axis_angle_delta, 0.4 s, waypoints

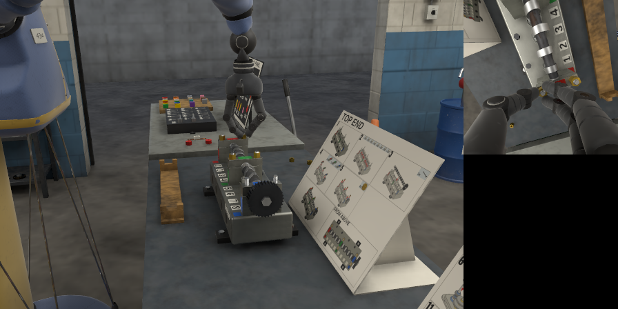R 734 -116 180, 1 0 -100, -94 34 -1, 3, tips 0 -14 176, 15 11 177, -15 12 177. Base. Camera 561 -1335 513, 10 94 -31, 99 -11 -2

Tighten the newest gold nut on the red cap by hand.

position: -0.2 -0.2 0.0; rotation: 0.01 0.00 -1.00 43.3; gripper: 0.0; thumb: 0.0 0.6 -0.2; index: 0.0 -0.3 -0.1; middle: 0.0 -0.5 -0.2
base: 0.0 0.0 0.0
